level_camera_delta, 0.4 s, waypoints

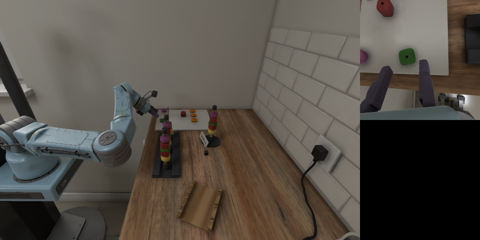R -118 433 801, 73 67 15, 20 0 -98, 44. Camera 503, 0 50 87, 100 -1 0

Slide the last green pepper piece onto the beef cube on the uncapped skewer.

R499502508500499500500
